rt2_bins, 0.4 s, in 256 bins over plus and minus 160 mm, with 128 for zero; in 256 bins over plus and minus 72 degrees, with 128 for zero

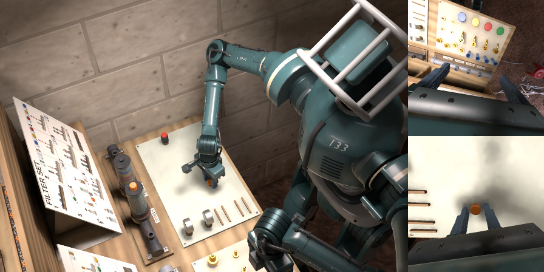R 285 -320 19, 0 0 -100, 19 -98 0, 34. L 406 199 413, 0 0 -100, 0 100 0, 110. Base. Camera 721 586 1530, -27 -57 -78, -88 48 -5

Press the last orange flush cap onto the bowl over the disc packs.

0 128 128 128 128 128 128 255 128 128 128 128 128 128 0 128 128 128
